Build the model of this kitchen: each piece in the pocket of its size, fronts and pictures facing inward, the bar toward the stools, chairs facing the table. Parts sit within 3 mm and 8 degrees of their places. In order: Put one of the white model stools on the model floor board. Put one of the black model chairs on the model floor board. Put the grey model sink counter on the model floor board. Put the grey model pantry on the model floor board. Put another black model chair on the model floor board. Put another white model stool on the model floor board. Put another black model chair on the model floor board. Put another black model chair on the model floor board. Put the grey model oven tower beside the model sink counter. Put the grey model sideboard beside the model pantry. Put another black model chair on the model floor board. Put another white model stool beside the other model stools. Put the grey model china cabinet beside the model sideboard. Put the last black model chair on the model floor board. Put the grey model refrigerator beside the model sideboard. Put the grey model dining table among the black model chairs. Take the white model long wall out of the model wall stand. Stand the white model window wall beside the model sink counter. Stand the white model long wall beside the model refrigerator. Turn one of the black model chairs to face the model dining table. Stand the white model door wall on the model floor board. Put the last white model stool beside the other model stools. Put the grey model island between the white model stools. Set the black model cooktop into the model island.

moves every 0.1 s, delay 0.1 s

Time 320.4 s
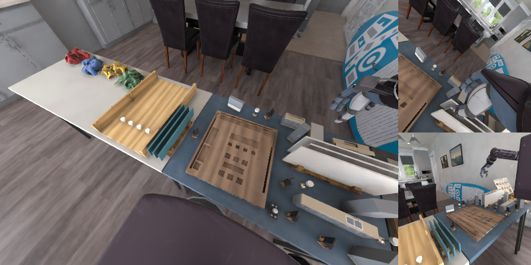C557 R591567306500600500545500589036t513515605i520564605m505564605r492534556l482533550e612536226 E527557

R501503504500496502500e502512500
R502503505501496503500e502514500
R504504505501496503500e502517500
R506505504501495504500e502519498
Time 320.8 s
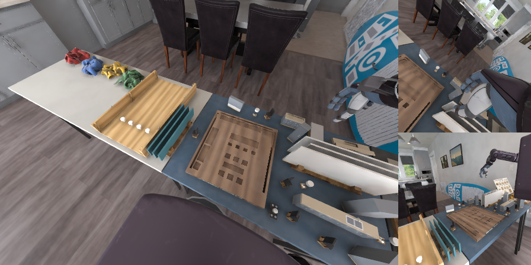C557 R591569308496600500540502592036t513515605i520564605m505564605r492534556l482533550e613541227 E527557

R508507504501495504500e502522498
R511508503501495504500
R514510501502495505500
R517512499503496505500
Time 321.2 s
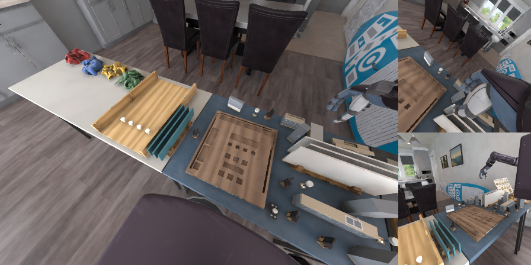C557 R595572310490599501533503594036t513515605i520564605m505564605r492534556l482533550e614549227 E527557

R522514496503497505500
R526516493502497504500e496550495
R529518489502498504500e494558496
R537526482502500504500e492553486
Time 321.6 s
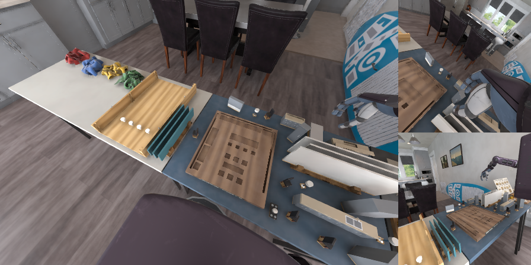C557 R603577309483598504527501596036t513515605i520564605m505564605r492534556l482533550e614556222 E527557

R540526477502501503500e493533478
R539524473502501501500e494522477
R539526468502502500500e493521475
R539526464501503499500e492519474
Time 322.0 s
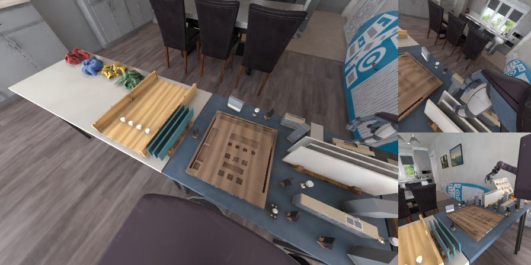C557 R620588300478597507527499596036t513515605i520564605m505564605r492534556l482533550e611573215 E527557

R539526459500504498500e491516474
R538525455499504498500e491512473
R536523452498504497500e491509473
R533520450498504495500e491506474
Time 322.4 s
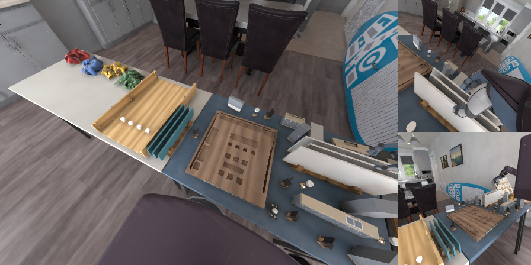C557 R637599283480597510532497595036t513515605i520564605m505564605r492534556l482533550e607580203 E527557

R531517449497504495500e491503474
R527514449497504495500
R524511451496504495500
R521508454496503494500e493497480
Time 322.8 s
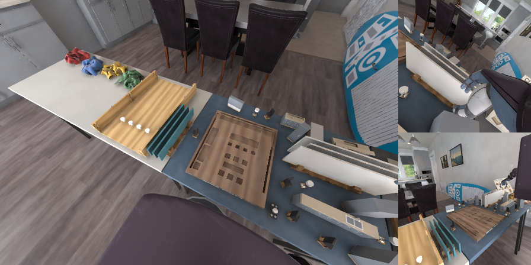C557 R651606261487599508537497593036t513515605i520564605m505564605r492534556l482533550e603581192 E527557

R518505457496502494500e494495482
R515503462496502495500e495494485
R512502467496502496500e496494487
R510500473497502496500e497496490
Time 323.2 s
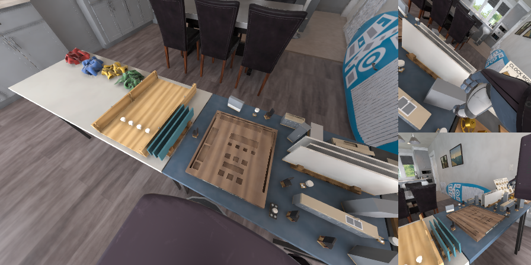C557 R660609242495600504541498591036t513515605i520564605m505564605r492534556l482533550e600580184 E527557

R507499479497501497500e498495492
R504499485498501498500
R502499491
R500500496499500499500
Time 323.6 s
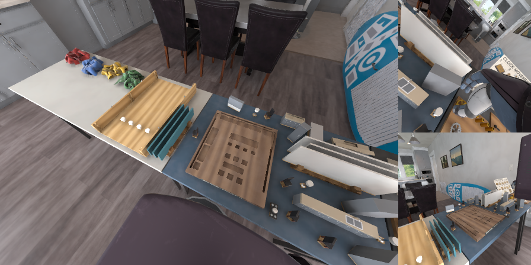C557 R664609232499600501542499591036t513515605i520564605m505564605r492534556l482533550e599579180 E527557

hold
hold
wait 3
R499499502
hold
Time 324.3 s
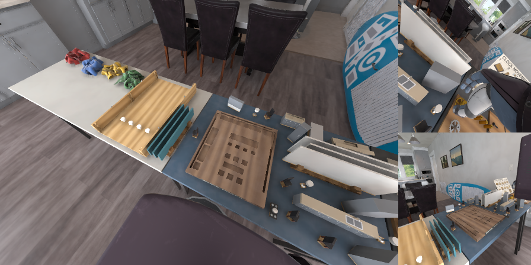C557 R664609231500600500542500591036t513515605i520564605m505564605r492534556l482533550e598579180 E527557

hold
hold
R500515501e500497497
R500531501e498500497
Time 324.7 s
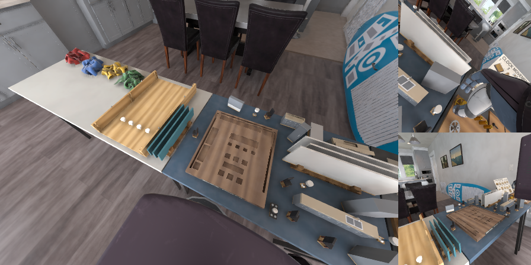C557 R664609231500600500542500591036t513515605i520564605m505564605r492534556l482533550e598579180 E527557

R499546500
R499552500
R499546500500500500500
R499533501
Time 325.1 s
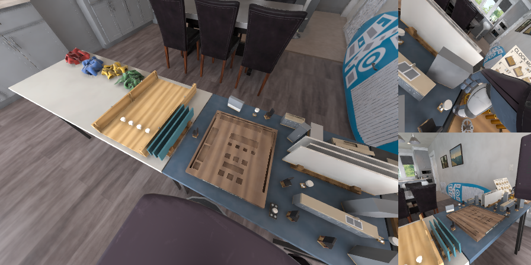C557 R664630231500600500542500591036t513515605i520564605m505564605r492534556l482533550e597583181 E527557

R498518501
hold
hold
hold
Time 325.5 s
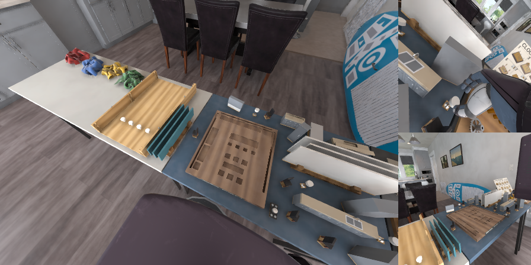C557 R664636231500600500542500591036t513515605i520564605m505564605r492534556l482533550e596586183 E527557

hold
Re499505504
hold
hold
hold
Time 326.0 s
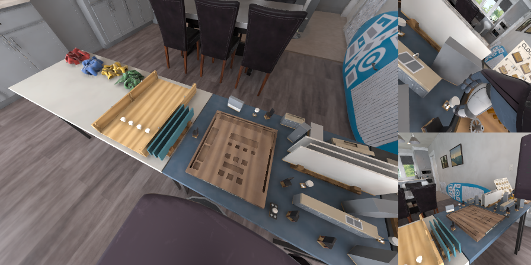C557 R664636231500600500542500591036t513515605i520564605m505564605r492534556l482533550e596588184 E527557

R499504499500507500500
R499510498500513500500
R498517498500510500500
R498519499500505500500
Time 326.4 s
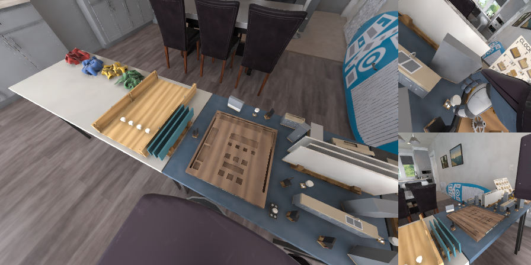C557 R664638231500600500551500586036t513515605i520564605m505564605r492534556l482533550e594589183 E527557

R499513500
hold
hold
hold
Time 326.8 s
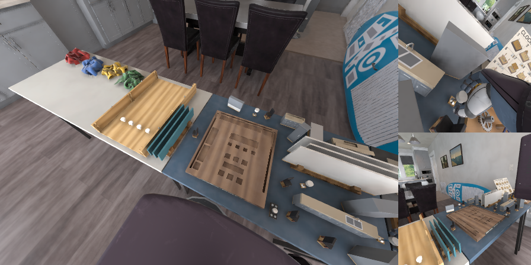C557 R664644230500600500554500584036t513515605i520564605m505564605r492534556l482533550e593592184 E527557

Rt500512500i500489500m500488500
hold
Rt500506500i500494501m500494500
Rt500506498i500499499m500498498r500500499
Rt501511496i500498498m500495497r500500497l501500498
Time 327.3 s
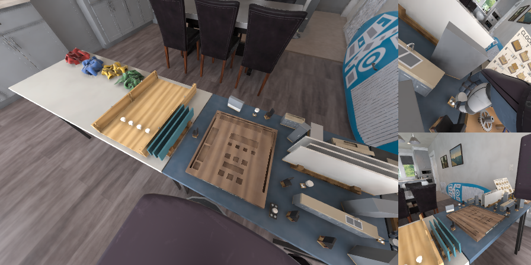C557 R664644230500600500554500584020t513523605i520555605m505556606r492534556l482533550e593592184 E527557

Rt501515495i499495498m500493497
R499491501t501513496m500492497
R499477501t500512497i499495499m500491497r500500498l500500498
R498464501t499507499i500497500m500493498r500500498
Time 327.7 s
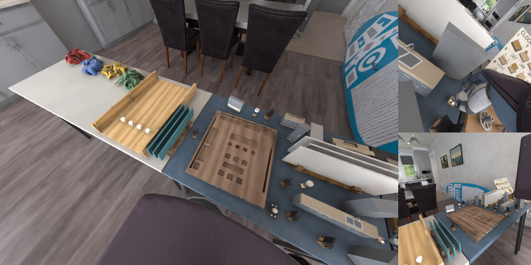C557 R664643230500600500554500584017t513526604i520554605m505556605r492534553l482533548e593591183 E527557

R495455502r500500498l500500498
R488455505t500509498r500500498l500501498
R479460510500499500500t500511497i499497499r500500498
R469470515t500513496m499492497r500500498l500501498
